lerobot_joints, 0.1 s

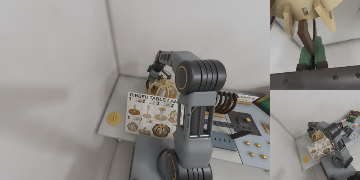R joints -12 31 91 18 53 100, 555 156 200, 5 26 -96, -99 15 -1, 5. Torso joints 476. Base. Camera 14 179 737, 61 10 -79, 17 -99 0
{"j1.pos": -12.3, "j2.pos": 31.2, "j3.pos": 90.8, "j4.pos": 18.0, "j5.pos": 53.3, "j6.pos": 100.5, "grip.pos": 5, "t1.pos": 476.0, "forward.pos": 0.0, "left.pos": 0.0, "turn_left.pos": 0.0}

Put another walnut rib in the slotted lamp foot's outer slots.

{"j1.pos": -12.3, "j2.pos": 31.6, "j3.pos": 90.9, "j4.pos": 18.1, "j5.pos": 52.8, "j6.pos": 100.3, "grip.pos": 0, "t1.pos": 476.0, "forward.pos": 0.0, "left.pos": 0.0, "turn_left.pos": 0.0}
